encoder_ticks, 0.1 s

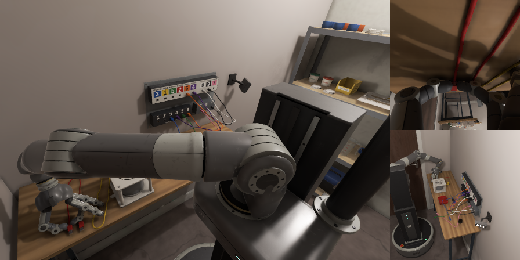R joints 35 90 -42 51 -92 -100 -44, 455 -430 826, -8 47 -88, -100 0 9, 8, tips 0 -18 157, 30 120 160, 0 14 159, -30 108 170. Torso joints 919. Base. Camera 359 144 1562, -54 -64 -55, -79 61 7
2452,3067,1573,2632,1003,909,1549,8,0,-18,157,30,120,160,0,14,159,-30,108,170,919,0,0,2048

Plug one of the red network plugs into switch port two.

2453,3065,1575,2637,1006,909,1543,0,0,1,145,30,113,166,0,-15,139,-30,104,172,918,0,0,2048
